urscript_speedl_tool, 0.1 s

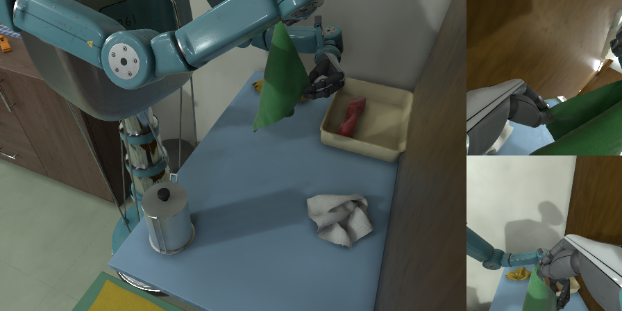R 107 300 708, -28 75 60, 80 -16 58, 0, tips 13 46 124, 22 50 125, 4 48 126. L 172 472 702, -77 18 -61, -62 1 78, 0, tips 16 -40 125, 22 -51 126, 6 -48 125. Base. Camera 1582, 0 70 72, 100 0 0

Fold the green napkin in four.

speedl(in_tool([-0.017, -0.012, 0.007, -0.06, -0.10, 0.16]), a=5) # right
rq_move(255) # right
set_thumb([0.000, 0.000, 0.000]) # right
set_index([0.000, 0.000, 0.000]) # right
set_middle([0.000, 0.000, 0.000]) # right
speedl(in_tool([-0.001, 0.013, -0.019, 0.08, -0.19, -0.04]), a=5) # left
rq_move(255) # left
set_thumb([0.000, 0.000, 0.000]) # left
set_index([0.000, 0.000, 0.000]) # left
set_middle([0.000, 0.000, 0.000]) # left
set_base([0.000, 0.000, 0.00])
